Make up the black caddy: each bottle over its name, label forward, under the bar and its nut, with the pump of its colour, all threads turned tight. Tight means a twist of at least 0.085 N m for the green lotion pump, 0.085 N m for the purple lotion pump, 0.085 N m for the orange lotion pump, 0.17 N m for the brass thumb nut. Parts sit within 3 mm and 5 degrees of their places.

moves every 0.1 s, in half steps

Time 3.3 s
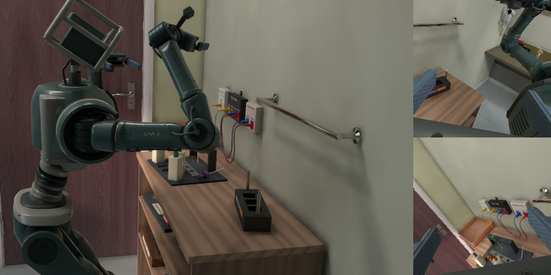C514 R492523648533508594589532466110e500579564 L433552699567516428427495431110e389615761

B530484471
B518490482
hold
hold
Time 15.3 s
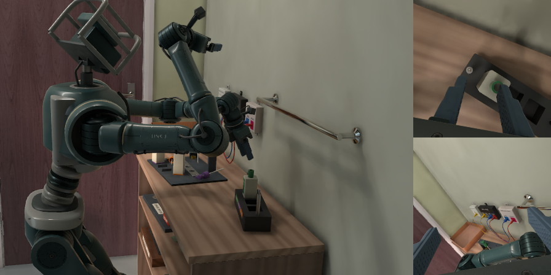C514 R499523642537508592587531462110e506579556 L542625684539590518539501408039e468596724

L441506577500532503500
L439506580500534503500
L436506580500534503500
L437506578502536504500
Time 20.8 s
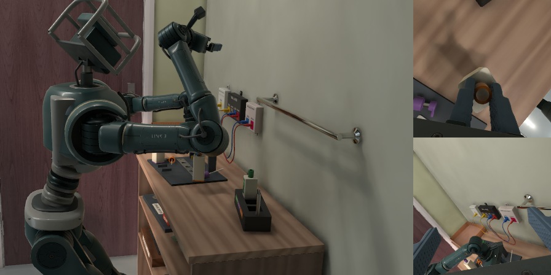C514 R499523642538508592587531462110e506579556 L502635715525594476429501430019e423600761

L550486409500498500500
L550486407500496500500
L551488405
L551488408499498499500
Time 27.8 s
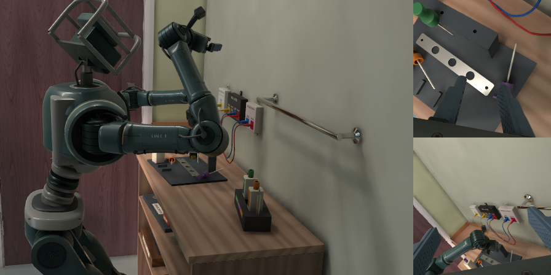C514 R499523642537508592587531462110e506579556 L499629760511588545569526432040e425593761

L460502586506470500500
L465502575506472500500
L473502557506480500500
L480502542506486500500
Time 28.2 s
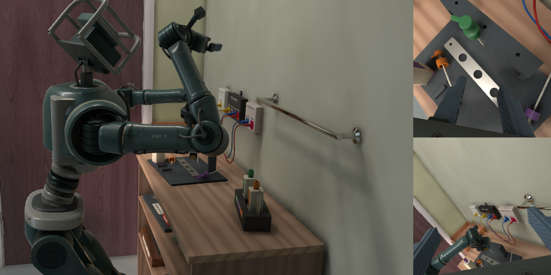C514 R499523642537508592587531462110e506579556 L492630775503587550580528447040e418592763

L491500521503492500500
L496500507
hold
hold
L493500504500492497500
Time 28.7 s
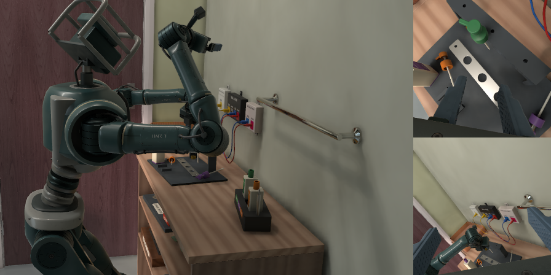C514 R499523642538508592587531462110e506579556 L491630777502586550581528449040e417592764

L483500512501482496500
L474500516501472493500
L468502519501466493500
L465502522501464493500
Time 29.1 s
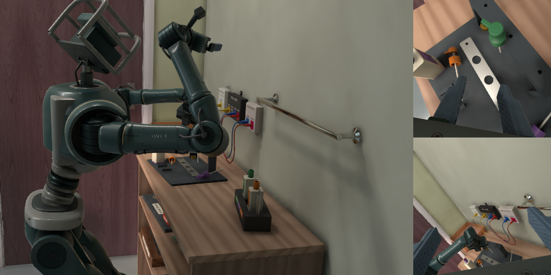C514 R499523642537508592587531462110e506579556 L486630780496586551591525466040e415592764

L465500522501464493500
L464500521500464492500
L464502521500464492500
L464502521501464493500
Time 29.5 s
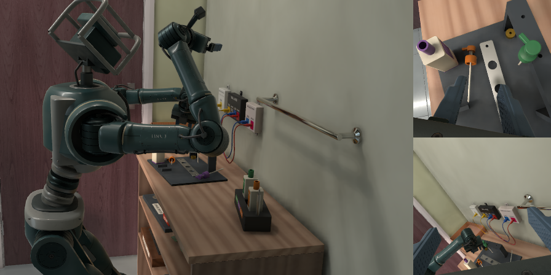C514 R499523642537508592587531462110e506579556 L478630785487586549598519492040e411592765

L465500522503462491500
L465500522503464491500
L465502519501464493500
L465502519501462493500
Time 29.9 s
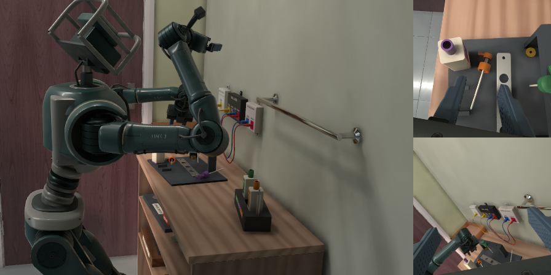C514 R499523642537508592587531462110e506579556 L470630790479587545597513520040e407592765

L465502519500464492500
L464502521501464490500
L464502521503464491500
L467502521501464493500
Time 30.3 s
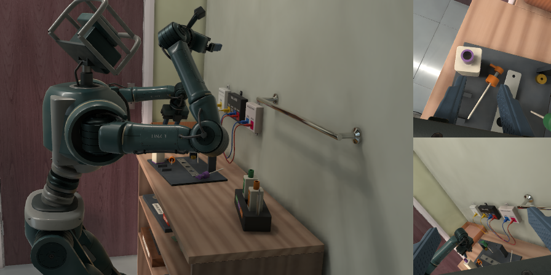C514 R499523642537508592587531462110e506579556 L462631794473588540588506547040e403591766

L468500519501464493500
L469500518501466493500
L472502515500472494500
L478502512500478494500
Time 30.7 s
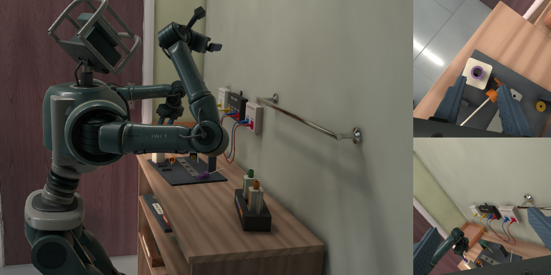C514 R499523642537508592587531462110e506579556 L456631798469589532574502567040e400591766

L486500509501484496500
L493500504501492499500
L499500501500498500500
L500500500
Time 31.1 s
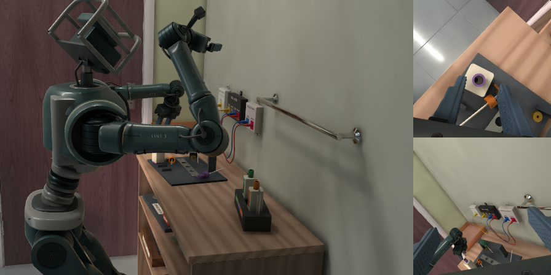C514 R499523642538508592587531462110e506579556 L454631799468590530569500573040e398590766

hold
L500502500500500500496
L496520502
L490540505
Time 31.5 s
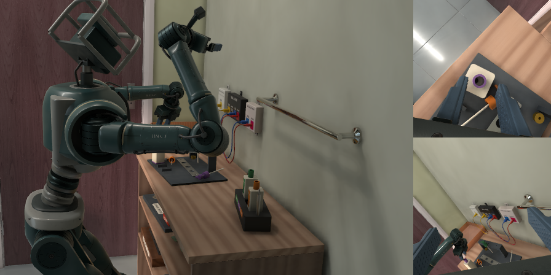C514 R499523642537508592587531462110e506579556 L453634799468590530569500573036e398591766

L489548506499498499500
L489546506
L492536503
L496526502
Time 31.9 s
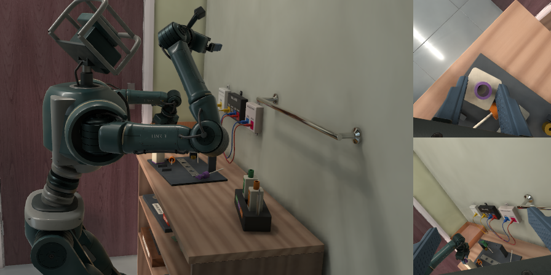C514 R499523642537508592587531462110e506579556 L451643801468590530568500573036e396591765

L499514501
hold
hold
L500500500500500500480
hold
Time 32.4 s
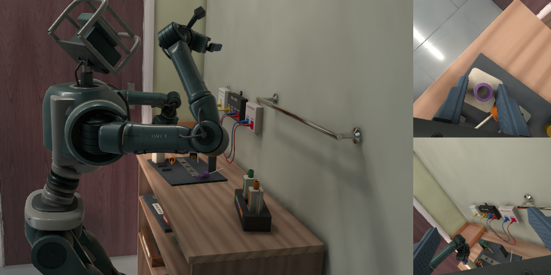C514 R499523642537508592587531462110e506579556 L451644801468590530568500573031e396592765

hold
hold
hold
hold
L500500500500500500496
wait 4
L500478500
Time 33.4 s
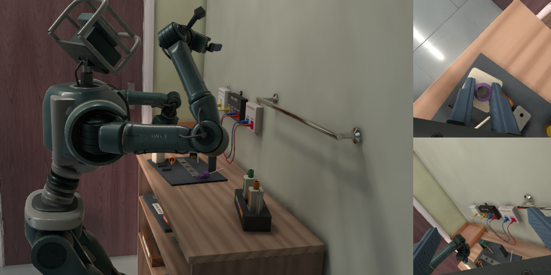C514 R499523642538508592587531462110e506579556 L451644801468590530568500573019e396592765

L501460499500502500500
L504464496500504500500
L507476490500508500500
L514486483500514500500
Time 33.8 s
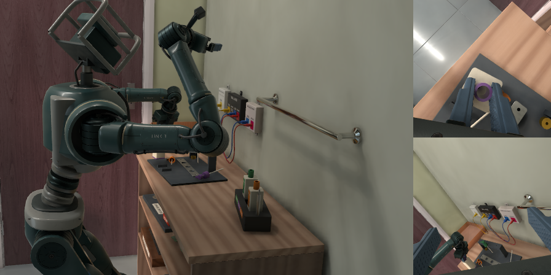C514 R499523642538508592587531462110e506579556 L452638800469590530571500571019e396591765

L519488474500520500500
L529486464500528500500
L535484457500534500500
L535484454500536500500
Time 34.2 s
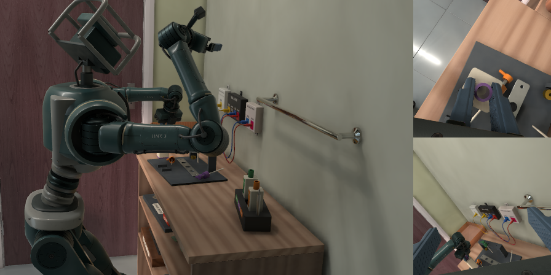C514 R499523642538508592587531462110e506579556 L458635792476590536583500555019e396591766

L537484452500538500500
L538482451500538500500e510496501
L538482451500538500500e513494501
L537484452500536500500
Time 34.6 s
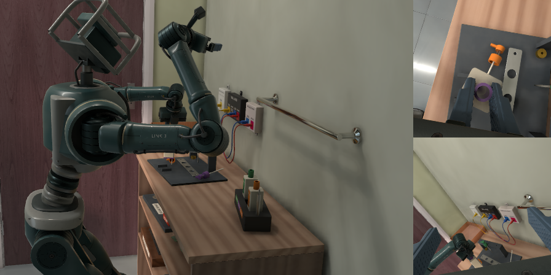C514 R499523642537508592587531462110e506579556 L466631782487590542596500529019e398590766

L537484452500538500500
L537484452500538500500
L538484451500536500500
L538482451500536500500
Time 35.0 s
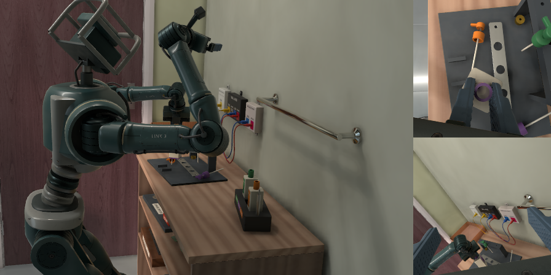C514 R499523642538508592587531462110e506579556 L474628771499590544600500501019e403591766

L535482451499538499500
L535484451499538499500
L537484449500538500500
L538484448500538500500
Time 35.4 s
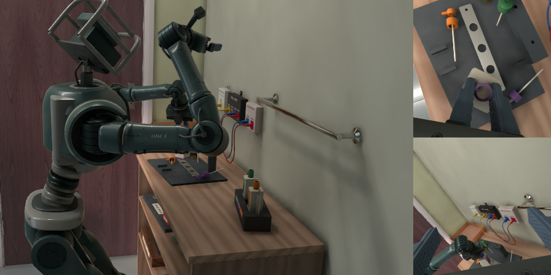C514 R499523642538508592587531462110e506579556 L482625761512590542596500472019e408591765

L537484449500536500500
L537482449500536500500
L537482449500538500500
L537482449500538500500
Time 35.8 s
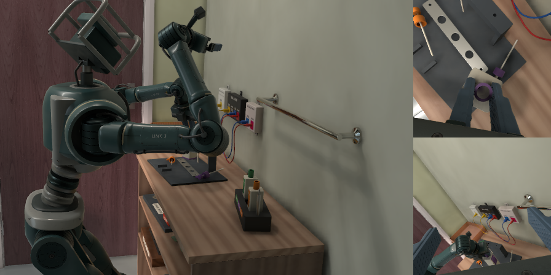C514 R499523642538508592587531462110e506579556 L491622749523590537584500446019e414592764

L537484449500536497500
L535484448500538497500e528494494
L535484448500538500500e532492492
L535482448500536500500
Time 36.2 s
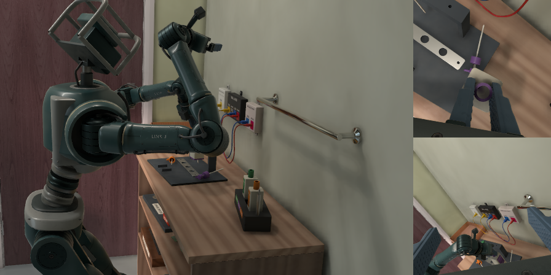C514 R499523642538508592587531462110e506579556 L499618738533590529566500424019e421591763

L535482448500536500500
L535482448500538500500
L534484449500538500500
L532484448500536500500
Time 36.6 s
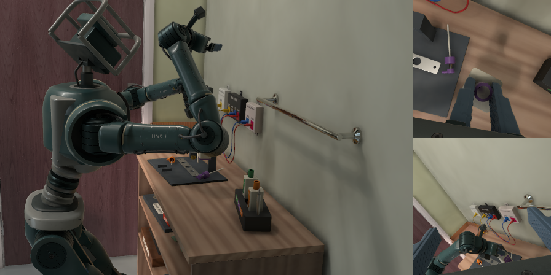C514 R499523642538508592587531462110e506579556 L507615727539590518541500409019e429591760

L534484447499536499500
L534482447500538497500
L532482448501538499500
L532482448500538500500
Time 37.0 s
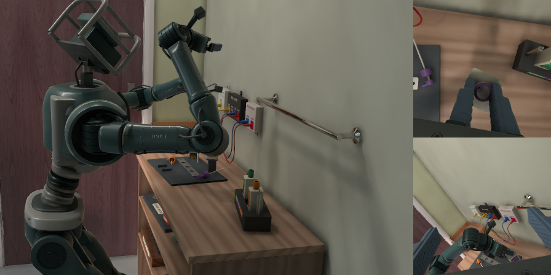C514 R499523642538508592587531462110e506579556 L514611715543590506514500401019e437591756

L534484447500536500500
L534484447499536499500
L532482448499538499500
L531482450501538499500
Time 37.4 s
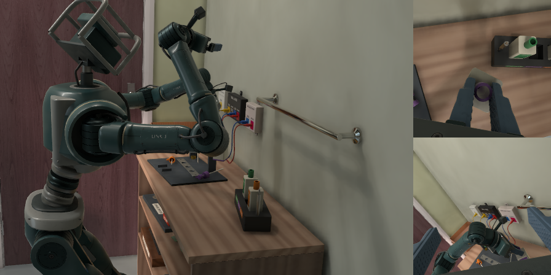C514 R499523642538508592587531462110e506579556 L522608703543590493485499401019e445590751

L531484450501536499500
L532484448500536500500
L531482447500536500500
L531482447499538499500
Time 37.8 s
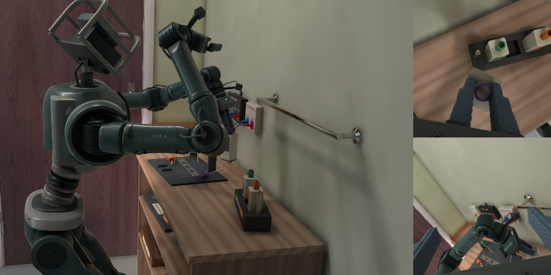C514 R499523642538508592587531462110e506579556 L529605692539590482458500409019e454588744

L531482447499538499500
L531482450501536499500
L531482450501536499500
L530484448500538500500
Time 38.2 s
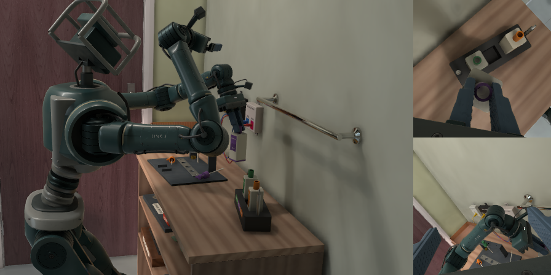C514 R499523642538508592587531462110e506579556 L536602680533590471434500425019e462586735

L528482450499538499500
L530482448499538499500
L531484450501536499500
L528488452501534499500
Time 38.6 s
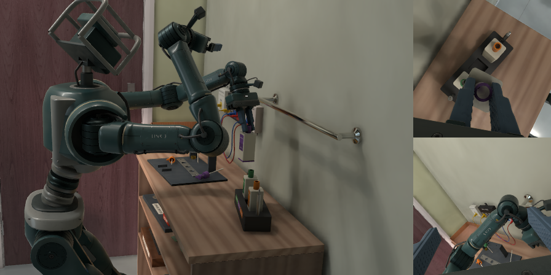C514 R499523642538508592587531462110e506579556 L542598669523590463415500447019e470581722

L524496457500532500500
L519514465500526500500
L515538473501518499500
L511568483499510499500
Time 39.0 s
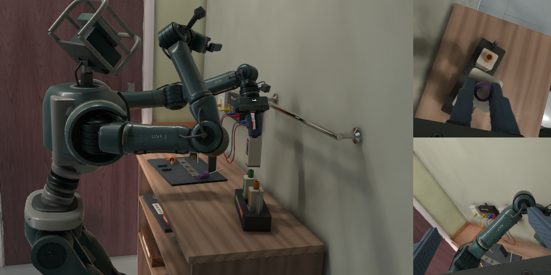C514 R499523642538508592587531462110e506579556 L547602661515590459406500465019e474580711

L504588490499506499500
L500592494
L500582497
L499564499
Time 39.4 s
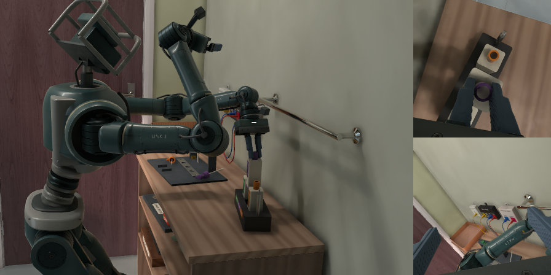C514 R499523642537508592587531462110e506579556 L548621659515590459406501467019e474591713

L499544499
L499522499
hold
hold
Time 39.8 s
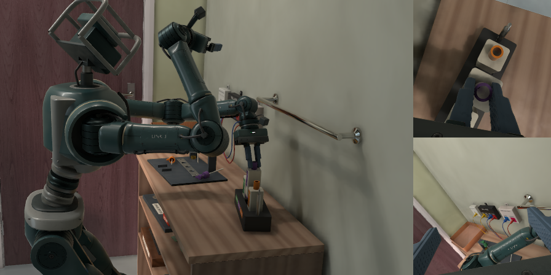C514 R499523642537508592587531462110e506579556 L548628659515590459406501467019e473595713

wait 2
L500500500
L501512501
L501524501500500503500
L500528500
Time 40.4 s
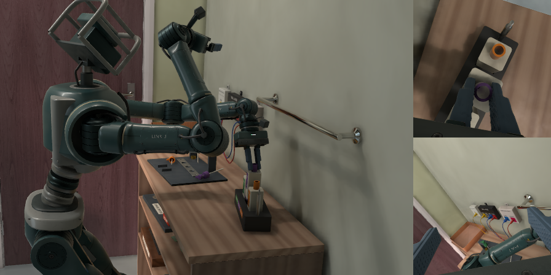C514 R499523642537508592587531462110e506579556 L548631659514590459406500467019e473596713

L501526499
L500524500
L497524500
L500524500
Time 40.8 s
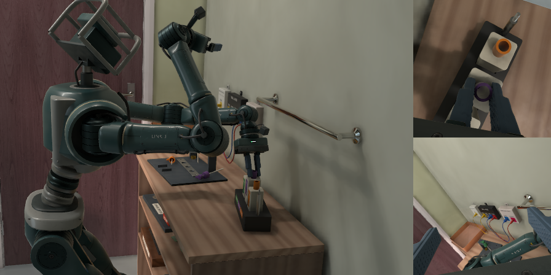C514 R499523642538508592587531462110e506579556 L548637659514590459406500467019e473599713

L500522500
L500512500
hold
L499498501
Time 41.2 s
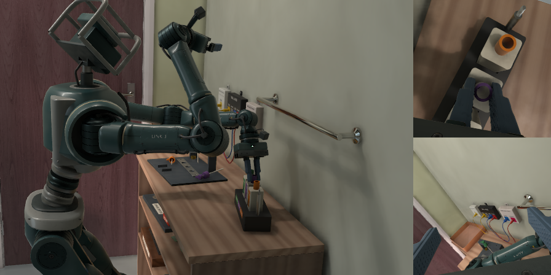C514 R499523642538508592587531462110e506579556 L548640659514590459406499467019e472600712

hold
L500500500500500500512
hold
hold
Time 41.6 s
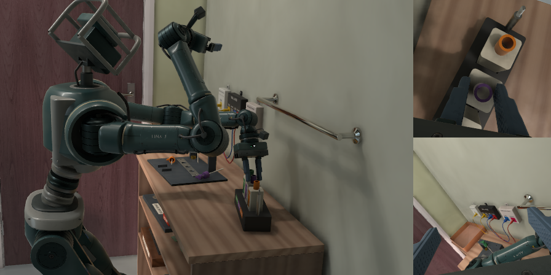C514 R499523642537508592587531462110e506579556 L548640659514590459406500467031e472600712

hold
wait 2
L500476500500500500540
L500450500500500500540
L499438501503500500537
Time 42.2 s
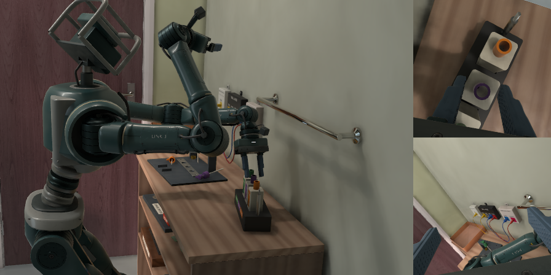C514 R499523642537508592587531462110e506579556 L548635659514590459406500467046e473598713

L496444504504500501500
L495462509
L492482517503500500500
L484496534504500501500
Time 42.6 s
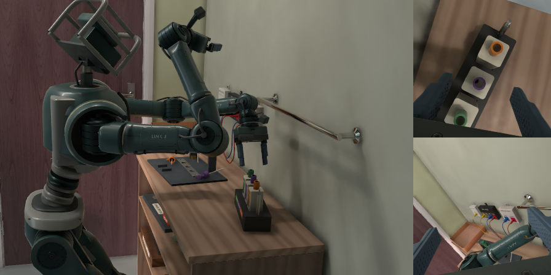C514 R499523642537508592587531462110e506579556 L547626661514591461406500467074e473593714

L473506552506500503500
L463514572506500503500
L456518588506500503500
L453520593507500504500
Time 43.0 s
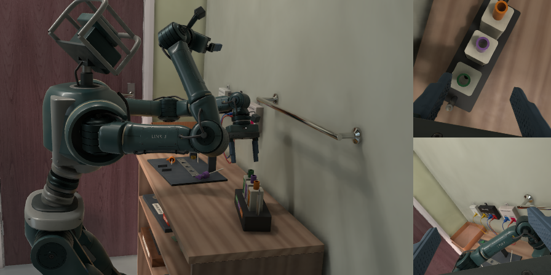C514 R499523642537508592587531462110e506579556 L539628676512593465406500467074e467595727

L450520593509500503500
L450518593509500503500
L450518596507500504500
L450518596507502504500
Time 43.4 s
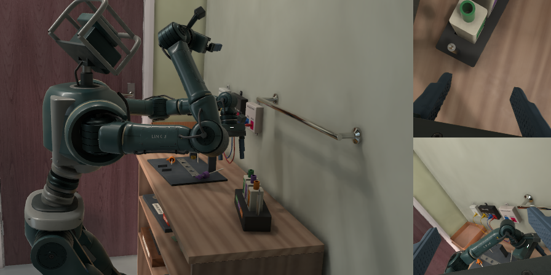C514 R499523642537508592587531462110e506579556 L528632697511595471406500467074e455597742

L450520593509502503500
L452520595510500504500
L453518593509500505500
L452518595507500504500
